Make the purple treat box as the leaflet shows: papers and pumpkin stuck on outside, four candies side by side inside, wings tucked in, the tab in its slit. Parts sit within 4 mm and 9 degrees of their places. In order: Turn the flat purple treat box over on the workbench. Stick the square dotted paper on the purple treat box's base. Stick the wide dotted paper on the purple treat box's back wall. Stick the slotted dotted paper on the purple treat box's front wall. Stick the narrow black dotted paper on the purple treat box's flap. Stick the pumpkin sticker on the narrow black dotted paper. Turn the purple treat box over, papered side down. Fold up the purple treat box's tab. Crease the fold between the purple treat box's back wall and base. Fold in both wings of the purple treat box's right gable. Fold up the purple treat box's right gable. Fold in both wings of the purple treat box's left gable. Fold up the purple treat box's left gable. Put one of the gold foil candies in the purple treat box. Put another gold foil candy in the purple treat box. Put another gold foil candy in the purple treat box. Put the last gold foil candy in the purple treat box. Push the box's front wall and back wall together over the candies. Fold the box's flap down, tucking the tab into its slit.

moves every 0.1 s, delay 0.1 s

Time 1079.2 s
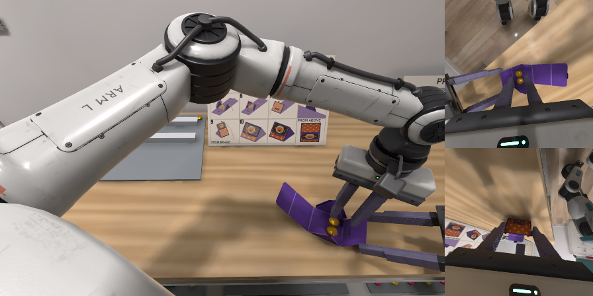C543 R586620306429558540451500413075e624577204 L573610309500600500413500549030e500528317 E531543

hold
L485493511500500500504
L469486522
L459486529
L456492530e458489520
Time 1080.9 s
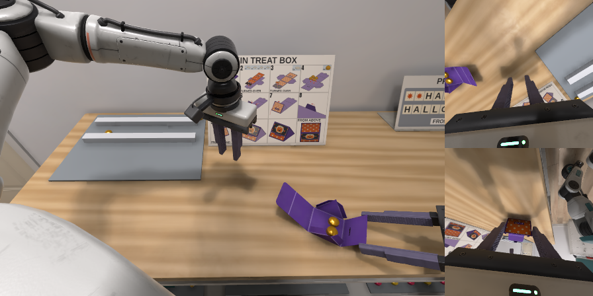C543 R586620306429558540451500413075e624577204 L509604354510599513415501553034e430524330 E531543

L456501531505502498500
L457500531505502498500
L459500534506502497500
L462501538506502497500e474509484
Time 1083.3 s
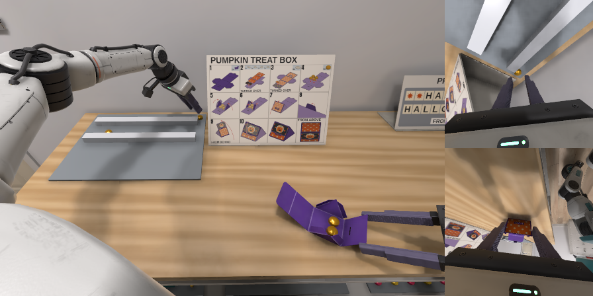C543 R586619306429558540451500413075e624577204 L481617426534587536427500568034e433544333 E531543

L507517507
L506514506
L506513506
L504508504
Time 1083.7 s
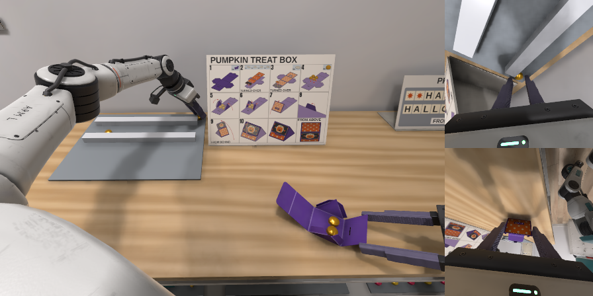C543 R586619306429558540451500413075e624577204 L484624429535587536428500569034e439549334 E531543

hold
hold
hold
hold
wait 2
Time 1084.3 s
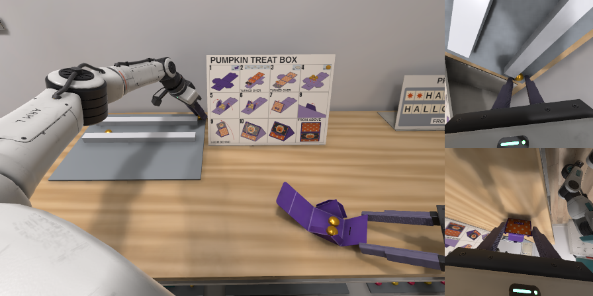C543 R586619306429558540451500413075e624577204 L484625429535587536428500569034e442550334 E531543

L500500500500500500497
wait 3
L500501500500500500497
hold
L500500500500500500497
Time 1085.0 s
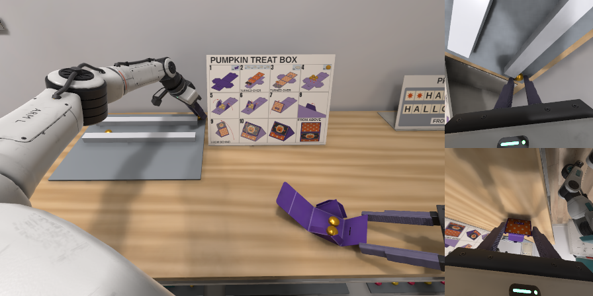C543 R586619306429558540451500413075e624577204 L484625429534587536428500569028e442551334 E531543

hold
L500500500500500500497
L500500500
L500500500500500500497
hold
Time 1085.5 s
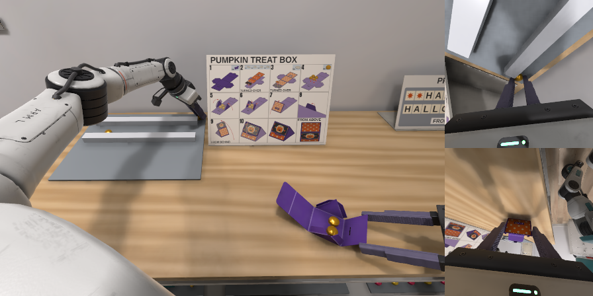C543 R586619306429558540451500413075e624577204 L484625429535587536428500569023e442550334 E531543

L499492500500500500497
L498479499500500500497e491482500
L491469492500500500497e473475497
Re500499499 L479468481e453474490
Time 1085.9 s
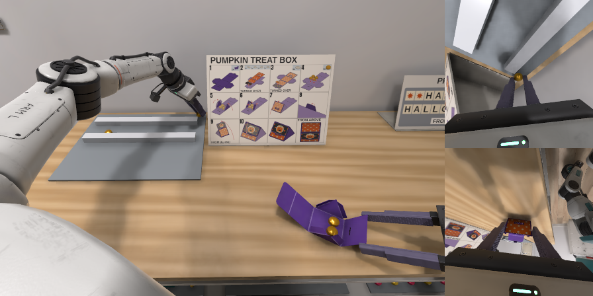C543 R586620306429558540451500413075e624577204 L483618428534587536428500569023e436545334 E531543

R500500500 L474473470500500500497e443477483
L478480460499499500500e444482477
L486486453499497500500e449488474
L494491448499496500500e455493472
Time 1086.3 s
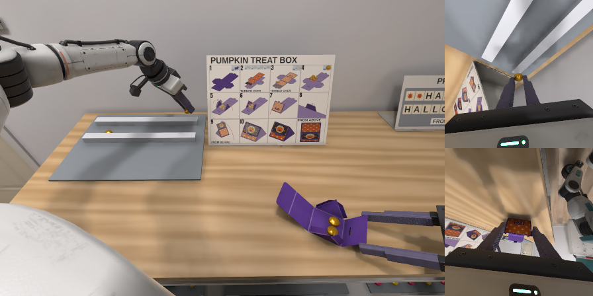C543 R586620306429558540451500413075e624577204 L474609415534587537426499568023e418537327 E531543

L501493446499495499500e463498474
L505495445499495500500e470501476
L510496446499495500500
L517496449499496500500
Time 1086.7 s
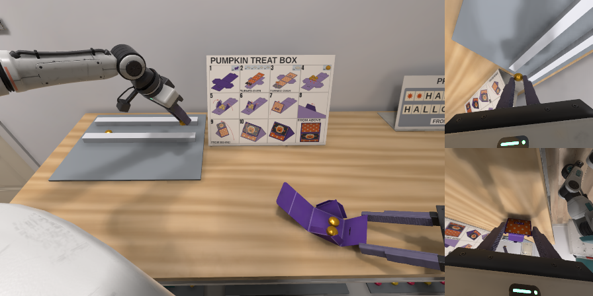C543 R586620306429558540451500413075e624576204 L475605392531586540422499562023e401536315 E531543

L525497453499496500500
L532498457499497500500
L539499461499498500500
L543500466499498500500e528487522
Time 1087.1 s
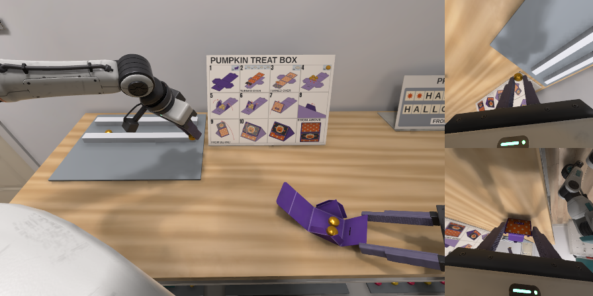C543 R586620306429558540451500413075e624576204 L489604370529586542418500557023e400536315 E531543

L545500469499498500500e535484525
L546500470499498500500e539485525
L546501469499498500500e544487524
L546500470500497500500
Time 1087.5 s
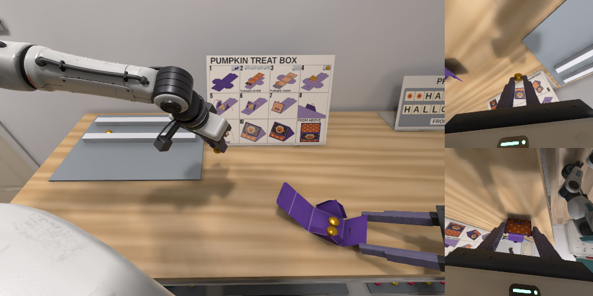C543 R586620306429558540451500413075e624576204 L506604358527587542416500555023e412531323 E531543

L546500470
L546500470500498499500
L545500470499498499497e556493510
L546500470499498500500e558492506
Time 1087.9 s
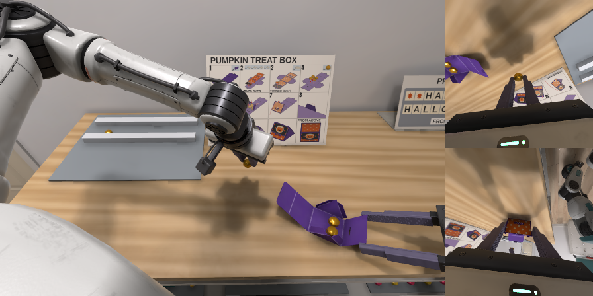C543 R586620306429558540451500413075e624577204 L526604345526587543414500551023e435527332 E531543

L546501470500498500500e561496501
L546503471e558501497
L547504473500499499500e555503493
L548507475e554505489
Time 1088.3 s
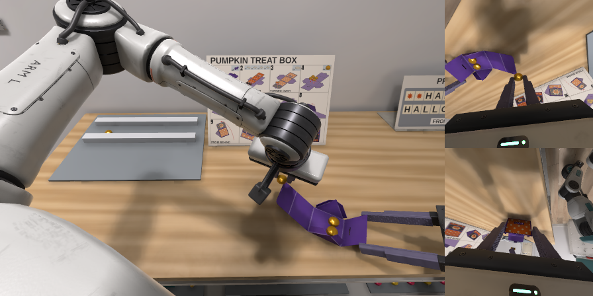C543 R586620306429558540451500413075e624577204 L547605332524587544413500549023e462525333 E531543

L547511477
L543518479
L533526485
L518536493e523521491
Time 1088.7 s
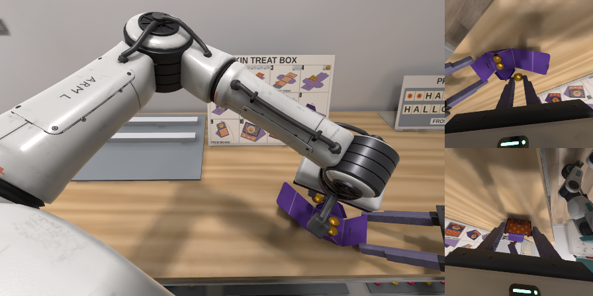C543 R586620306429558540451500413075e624577204 L567613322524587544412500548023e488532326 E531543

L505534498
L500519500
hold
hold
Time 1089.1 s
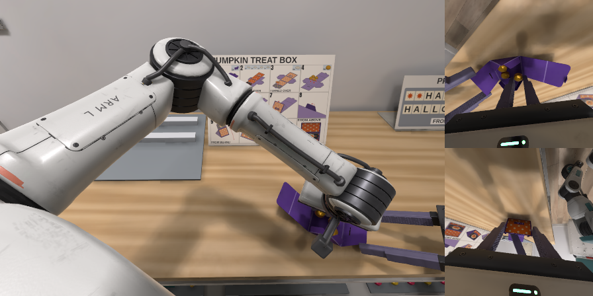C543 R586620306429558540451500413075e624576204 L569622321524587544412500548023e491537325 E531543

hold
hold
hold
L500509501
L500516501
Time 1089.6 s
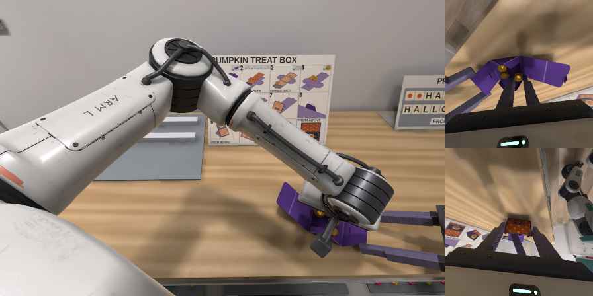C543 R586620306429558540451500413075e624577204 L569623322525587544413500548023e490537325 E531543

L500513501
hold
hold
hold
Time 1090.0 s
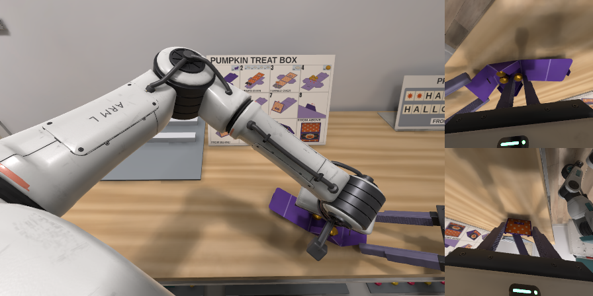C543 R586620306429558540451500413075e624576204 L569627322524587544413500548023e491540325 E531543

L500500500500500500506
hold
hold
hold
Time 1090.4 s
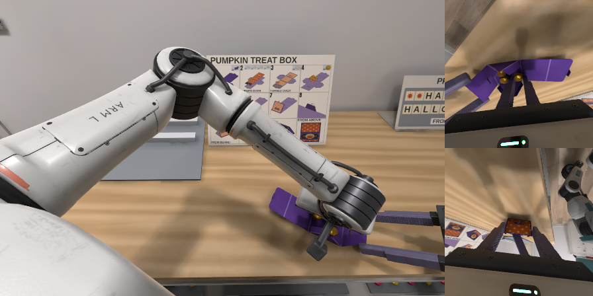C543 R586620306429558540451500413075e624577204 L569627322524587544413500548023e491540325 E531543

hold
hold
L499500499496501500500
L499499499489502499500
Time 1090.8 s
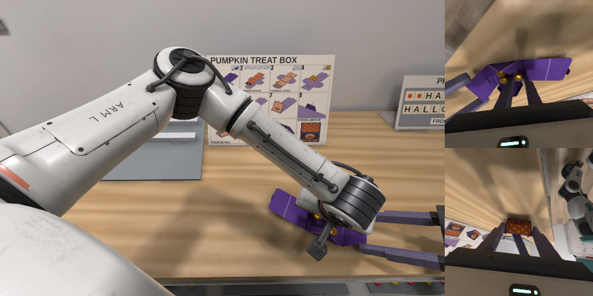C543 R586620306429558540451500413075e624577204 L569627322525588542413501549029e490540325 E531543

L499499499484502498500
L499499499483502497500
L498499499483503497500
L498499499483503497500
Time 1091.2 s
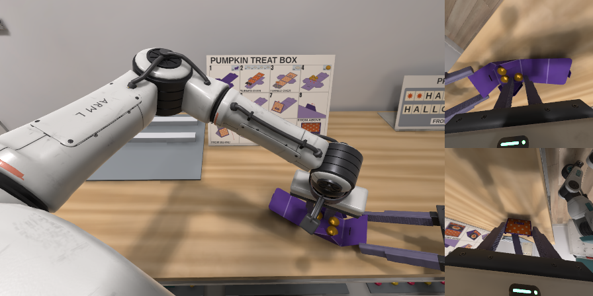C543 R586620306429558540451500413075e624577204 L568626321529593521415515550029e482541329 E531543

L499499499483503497500e479507507
L500499499483503497500
L500498499483503497500
L499499499483503497500
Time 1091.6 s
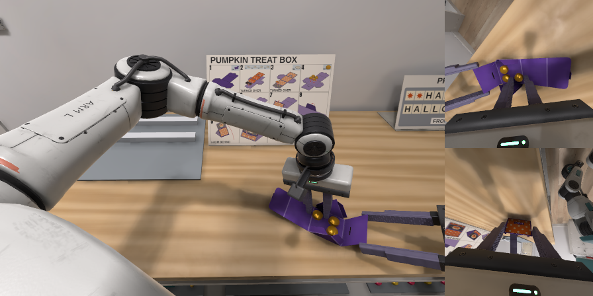C543 R586619306429558540451500413075e624576204 L568625321533594496418531548029e473544332 E531543

L501499498487502497500
L505500496493501499500
L508501495
L509501495
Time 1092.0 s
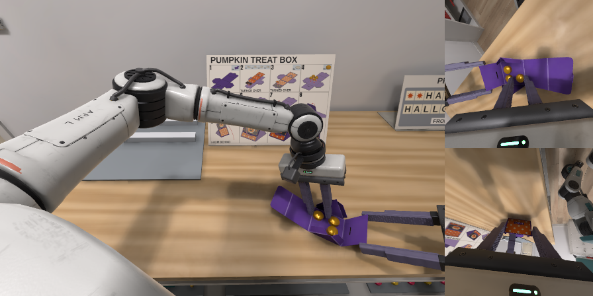C543 R586620306429558540451500413075e624576204 L569625319536591480420541544029e471550332 E531543

L506501496
hold
L499494501503500503500
L497482502506500510500
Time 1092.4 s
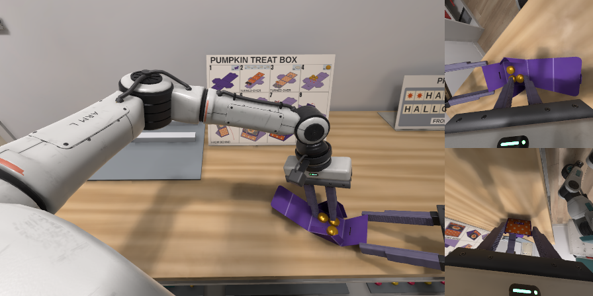C543 R586620306429558540451500413075e624576204 L571625318535592480420540544029e473551332 E531543

L497474502508500515500
L497476502509500516500e534469487
L497479502509500516500
L498479502509500516500
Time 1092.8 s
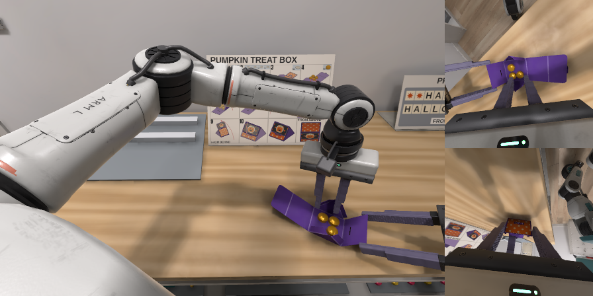C543 R586619306429558540451500413075e624576204 L570615319515599492414517548029e484540329 E531543

L499484500507500513500
L500492500
L499499500501500502500
hold
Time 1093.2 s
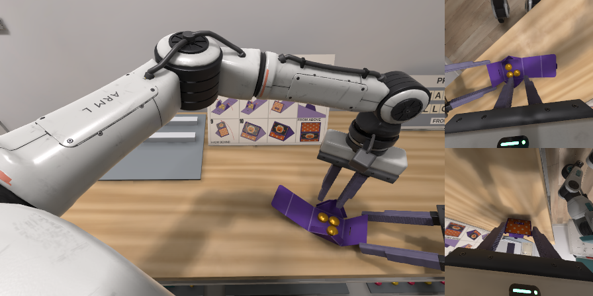C543 R586619306429558540451500413075e624576204 L569610319500600499412500548029e494534322 E531543

hold
L501500500
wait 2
L500500500
L490496504500500500507
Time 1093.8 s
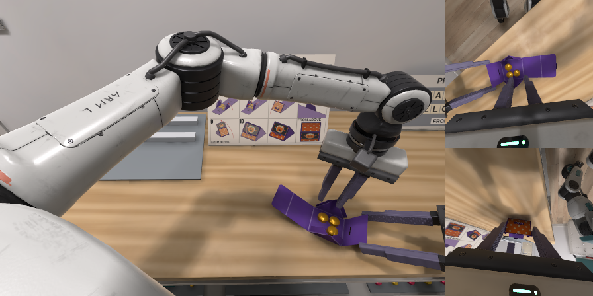C543 R586619306429558540451500413075e624576204 L569610319500600500412500548029e495534322 E531543

L472489511
L458486517
L451489519e451487520
L449493521500500500500
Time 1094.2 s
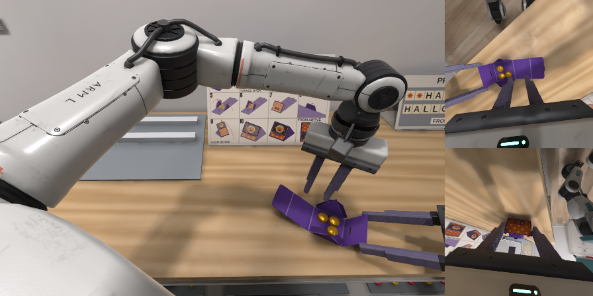C543 R586620306429558540451500413075e624576204 L559606323500600500412500548036e484531327 E531543

L449496522
L450499523501499500500
L451501524502498500500
L451503524502498500500e451499502
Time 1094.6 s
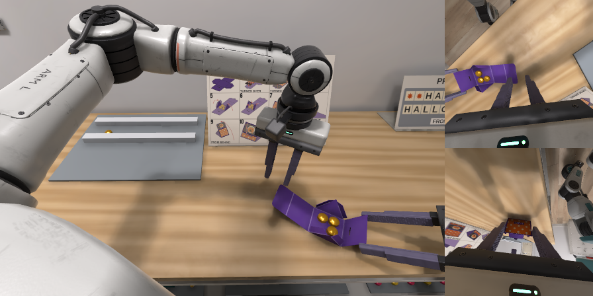C543 R586620306429558540451500413075e624577204 L537604333501600501412501548036e461529334 E531543

L451503525502498500500e453500499
L451503525502498500500e453503496
L451504525502499500500e454504493
L451503525502499500500e455505490
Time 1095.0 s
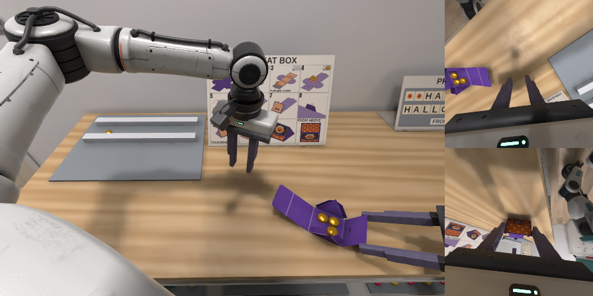C543 R586620306429558540451500413075e624577204 L513606345503600505411500545036e434530332 E531543

L451503525502498500500e458506488
L451503525502498499500e459506485
L452504525502498499500
L452503525502498500500
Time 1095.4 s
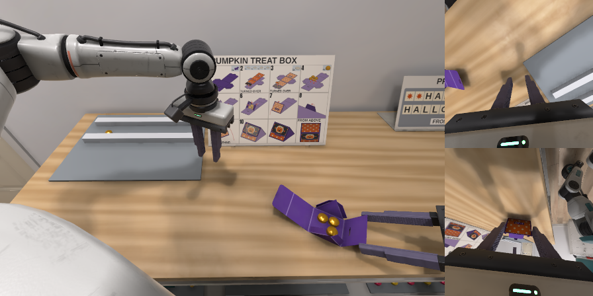C543 R586620306429558540451500413075e624577204 L494607355504600508410500543036e420532328 E531543

L451503526503498500500
L451503525503498500500
L451504525502498500500
L451504525502498500500
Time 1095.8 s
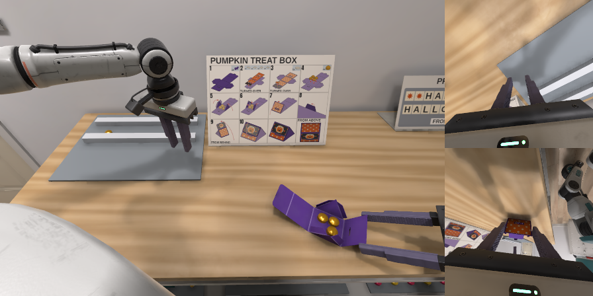C543 R586620306429558540451500413075e624577204 L470609367505599512409500540036e403537317 E531543

L452503525503499499500
L452502525503499499500
L451503525503498500500
L451504525502498500500
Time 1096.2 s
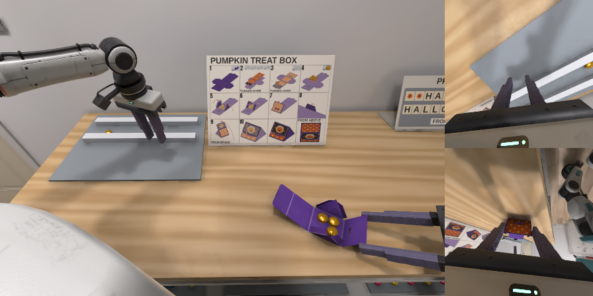C543 R586620306429558540451500413075e624577204 L449610378506599515408500539036e395540310 E531543

L452503526502498499500
L452503526503498499500
L451503525503498500500
L451503525503498500500
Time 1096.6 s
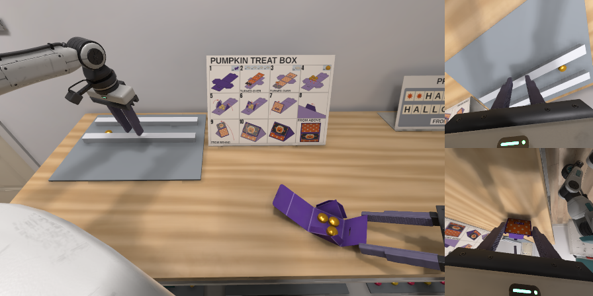C543 R586620306429558540451500413075e624577204 L430611387507598518407500536036e393541308 E531543

L452503525503498499500
Re500500499 L452503525503498499500e507496508
L452503525503498500500
L463501521
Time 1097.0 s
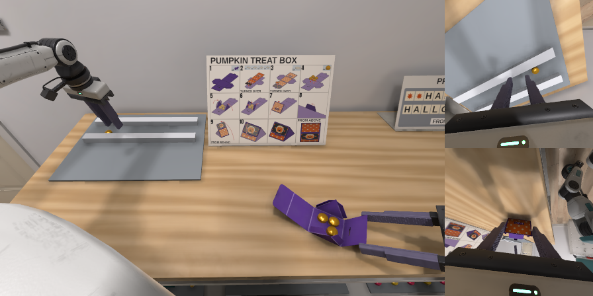C543 R586620306429558540451500413075e624577204 L406613400509597522406501533036e396540311 E531543

L482502509501499501500
L496500503
hold
hold
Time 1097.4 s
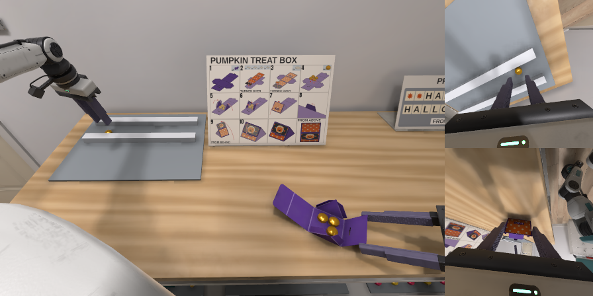C543 R586620306429558540451500413075e624577204 L399613403508597523405500532036e398540313 E531543

hold
L500516501
L500530501501500500500
L500531501
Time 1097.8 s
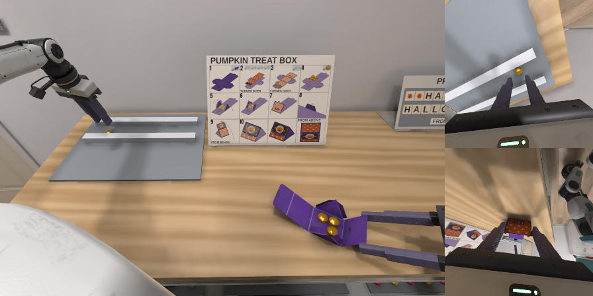C543 R586620306429558540451500413075e624577204 L399616404508597523405500532036e398541314 E531543

L499522500
L500512500
hold
hold
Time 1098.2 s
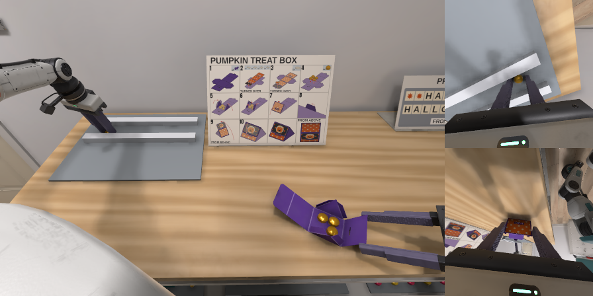C543 R586620306429558540451500413075e624577204 L399626404508597524405500532036e399543315 E531543

hold
L500500500500500500497
L500500500
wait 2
L500500500500500500497
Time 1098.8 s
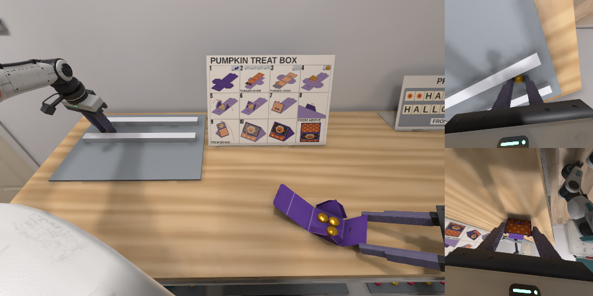C543 R586620306429558540451500413075e624577204 L399626404508597524405500532033e399543315 E531543

hold
L500500500500500500497
hold
L500500500500500500497
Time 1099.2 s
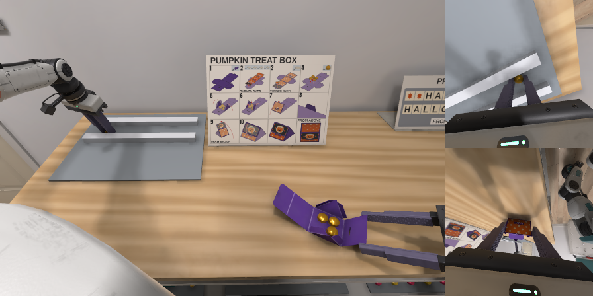C543 R586620306429558540451500413075e624577204 L399626404508597524405500532027e399543315 E531543

hold
L500500500500500500497
hold
L500487500500500500497
L500464500500500499497
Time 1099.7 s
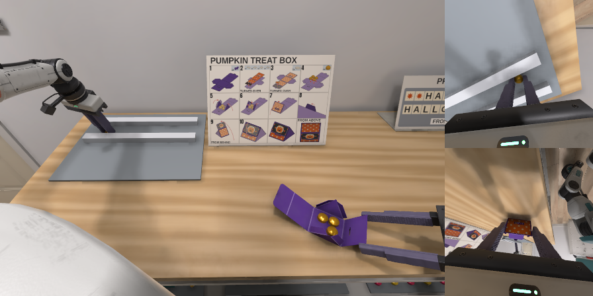C543 R586620306429558540451500413075e624577204 L399624404508597524405500532023e399543314 E531543

L508454495500500499497
L521459488500500500497
L534473482499501501497
L543488477499502500500
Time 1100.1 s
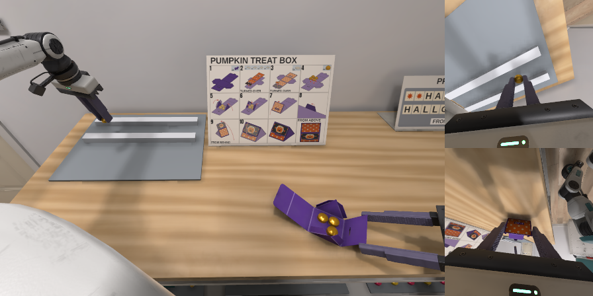C543 R586620306429558540451500413075e624577204 L407607399508597524406500533023e393540308 E531543

L548497474
L549500472500501500497
L550500472499501500500
L549500473499502499500
